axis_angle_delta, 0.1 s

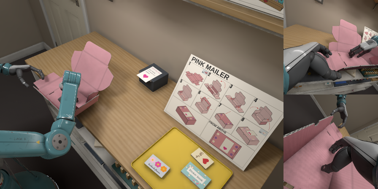R 512 -12 838, 18 2 -98, -7 100 1, 59, tips 15 9 125, 21 83 125, 4 83 125. L 422 199 864, 10 -87 -48, -99 -11 -1, 72, tips 15 -3 124, 21 -91 125, 4 -90 125. Base. Camera 240 -815 1630, 49 51 -71, 72 -69 0

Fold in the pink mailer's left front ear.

right position: 0.0 -0.2 -1.1; rotation: -0.92 0.36 -0.13 1.0; gripper: 4.3; thumb: 0.1 0.6 0.0; index: 0.0 -0.3 0.0; middle: -0.1 0.0 0.0
left position: 0.4 -0.5 -1.8; rotation: 0.00 0.00 1.00 4.0; gripper: 7.2; thumb: 0.0 0.0 0.0; index: 0.0 0.0 -0.1; middle: 0.0 0.0 0.0
base: 0.0 0.0 0.0
